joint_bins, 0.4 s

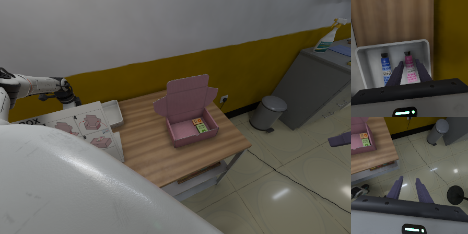R joints 103 55 -93 105 86 -81 25, 530 -249 1054, 34 6 -94, 44 -89 10, 44. L joints 61 77 -109 40 -64 51 -72, 282 782 761, -2 17 -98, 51 85 14, 43. Torso joints 395. Base. Head 32 49. Camera 136 41 1362, 56 35 -75, 52 -85 0

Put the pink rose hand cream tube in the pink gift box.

128 128 128 128 128 128 128 88 127 127 129 126 130 129 126 76 128 128 128 128 128 128
